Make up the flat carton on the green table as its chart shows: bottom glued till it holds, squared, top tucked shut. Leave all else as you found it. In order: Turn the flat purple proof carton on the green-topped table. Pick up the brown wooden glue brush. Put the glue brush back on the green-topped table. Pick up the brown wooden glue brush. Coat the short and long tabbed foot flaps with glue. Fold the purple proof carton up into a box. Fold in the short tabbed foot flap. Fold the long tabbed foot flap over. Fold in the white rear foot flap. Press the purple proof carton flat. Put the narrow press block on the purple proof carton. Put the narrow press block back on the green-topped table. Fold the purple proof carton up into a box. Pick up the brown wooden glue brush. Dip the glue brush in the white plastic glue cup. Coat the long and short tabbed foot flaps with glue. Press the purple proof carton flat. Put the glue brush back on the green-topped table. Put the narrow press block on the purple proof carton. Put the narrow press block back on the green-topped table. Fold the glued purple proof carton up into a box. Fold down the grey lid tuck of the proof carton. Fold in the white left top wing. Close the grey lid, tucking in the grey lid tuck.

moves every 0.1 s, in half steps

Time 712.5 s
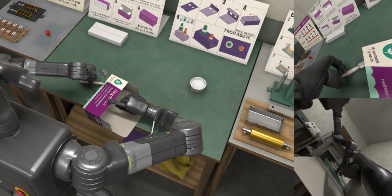C554 R481783443434555552437422502000t532578595i529610621m505540564r490538559l478537554e539721368 L445790480500600500494500400008t516466625i524442626m506442624r490458556l478458551e364734453

L508496480
Ri499487504 L521492479e523498502
L532488478e532496502
L531488481i499505498m500504498
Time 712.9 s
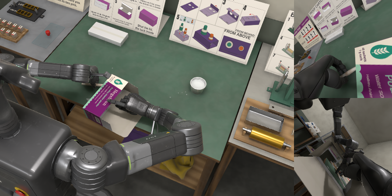C554 R481783443434555552437422502000t532578595i529610621m505540564r490538559l478537554e539721368 L449788476500600500494500400008t516466625i524442626m506442624r490458556l478458551e368734454

L522490490
L512494501
L504496509
Ri500487503 L502496510
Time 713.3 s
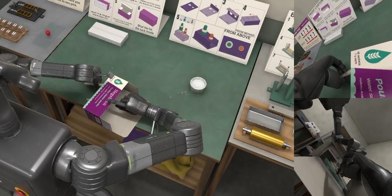C554 R481783443434555552437422502000t532578595i528610621m505540564r490538559l478537554e539721368 L452788477500600500494500400009t516466625i524442625m506442624r490458556l478458551e371734453

L502496510
L503496507
L499496507
L495498504
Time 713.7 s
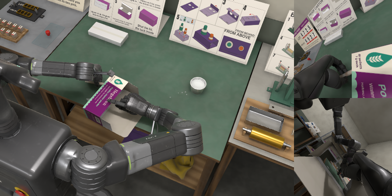C554 R481783443434555552437422502000t532578595i528610621m505540564r490538559l478537554e539721368 L452787478500600500494500400009t515466624i524443625m506441624r490458556l478458551e371734454

L493498503
L492498502
Ri501488504 L490498502
L491498504
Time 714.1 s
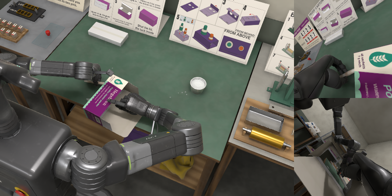C554 R481783443434555552437422502000t532578595i529610621m505540564r490538559l478537554e539721368 L451787479500600500494500400009t515466624i524443625m506441625r490458556l478458551e370734454

L493498503
L493498503
L493498503
L493498503
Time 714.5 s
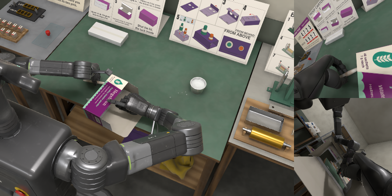C554 R481783443434555552437422502000t532578595i529610621m505540564r490538559l478537554e539721368 L450787480500600500494500400009t515466624i524443625m506441625r490458556l478458551e369734454

L492498502
L492498502
L491500504
Ri500487503 L493498503
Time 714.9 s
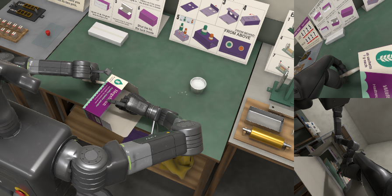C554 R481783443434555552437422502000t532578595i529610621m505540564r490538559l478537554e539721368 L449787481500600500494500400009t515466624i524443625m506441625r490458556l478458551e368733454

L491498504
L492498502
L493498503t503489496
L493498503
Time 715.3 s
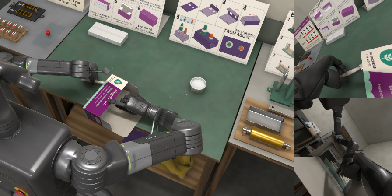C554 R480783443434555552437422502000t532578595i529610621m505540564r490538559l478537554e539721368 L447787481500600500494500400009t515466624i524443625m506441625r490458556l478458551e366733454

L493498503
L493498503
L493498503
L492498502
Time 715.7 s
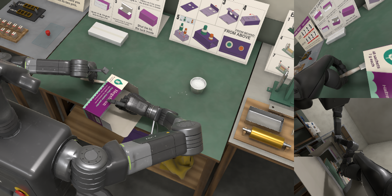C554 R480783443434555552437422502000t532578595i529610621m505540564r490538559l478537554e539721368 L446787482500600500494500400009t515466624i524443625m506441625r490458556l478458551e365733454

Ri500487504 L493498494
L494500487
L494500483
L492500484
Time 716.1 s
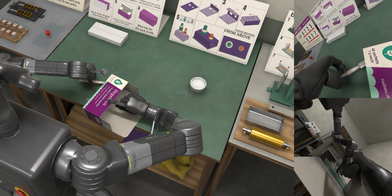C554 R481783443434555552437422502000t532578595i529610621m505540564r490538559l478537554e539721368 L445788480500600500494500400008t516465624i524442625m506442624r490458556l478458551e364734454

L485498487
L475498494e479492501
L471496498
Ri499487504 L470494501
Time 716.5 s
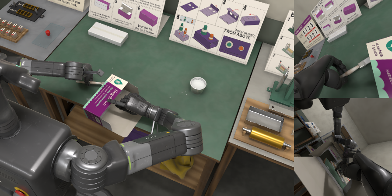C554 R481783443434555552437422502000t532578595i529610621m505540564r490538559l478537554e539721368 L441787479500600500494500400008t516465624i524442625m506442624r490458556l478458551e361733454

L480496500
hold
Ri500488504 L499498498
hold
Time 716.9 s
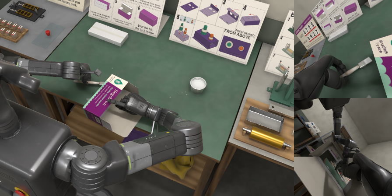C554 R481783443434555552437422502000t532578595i528610622m505540564r490538559l478537554e539721368 L439787479500600500494500400008t516465624i524442625m506442624r490458556l478458551e358732454

hold
hold
Ri500489503 L511504499
L524508500
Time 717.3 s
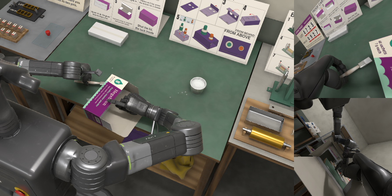C554 R481783443434555552437422502000t532578595i528610622m505540564r490538559l478537554e539721368 L440787479500600500494500400008t516465624i524442625m506442624r490458556l478458551e359733454

Ri501489503 L533512500
Ri501488503 L531510501
L521506503
L512502506
